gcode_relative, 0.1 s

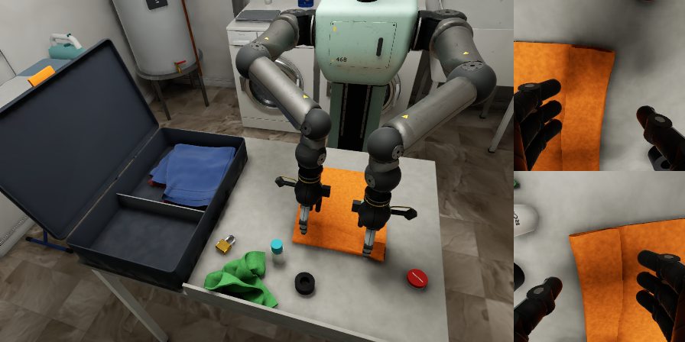R 641 -60 81, 10 -1 -99, -99 -1 -10, 75, tips 0 -47 145, 23 46 147, 0 46 147, -23 46 147. L 669 113 83, 5 0 -100, 100 0 5, 76, tips 0 47 145, 23 -46 147, 0 -46 147, -23 -46 147. Base. Camera 1207 62 853, -65 -30 -70, -32 94 -10

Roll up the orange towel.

T1 G91 G1 X2.2 Y-0.5 Z-7.9 A-0.1 B1.5 C0.0 S78.0
T1 M100 (thumb) 0.0 -1.2 -0.4
T1 M100 (index) 0.0 1.7 0.0
T1 M100 (middle) 0.0 1.7 0.0
T1 M100 (ring) 0.0 1.7 0.0
T2 G91 G1 X-1.5 Y0.0 Z-7.6 A-0.1 B1.0 C0.0 S78.3
T2 M100 (thumb) 0.0 1.6 0.0
T2 M100 (index) 0.0 -2.3 -0.3
T2 M100 (middle) 0.0 -1.9 0.1
T2 M100 (ring) 0.0 -1.9 0.1
